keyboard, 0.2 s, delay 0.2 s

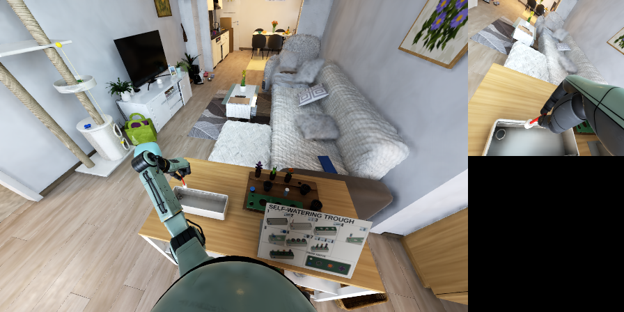R -281 664 519, 0 100 0, 60 0 80, 0, tips 20 43 149, 22 65 151, 8 53 83, -13 49 74. Base. Camera 890, 0 70 71, 100 0 0

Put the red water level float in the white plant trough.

> a15 f10 s1
